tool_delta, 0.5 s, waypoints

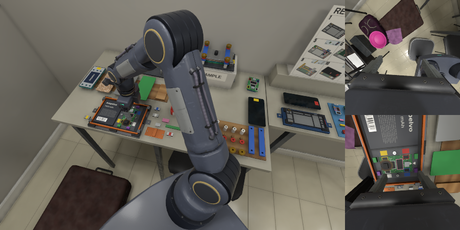R -177 618 453, 0 100 0, 25 0 97, 86. L -507 309 -65, 0 100 0, 81 0 59, 110. Base. Head -36 56. Camera 674, 0 83 56, 100 0 0

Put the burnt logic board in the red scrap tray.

R522483518500500500500 L500500500 B500500500
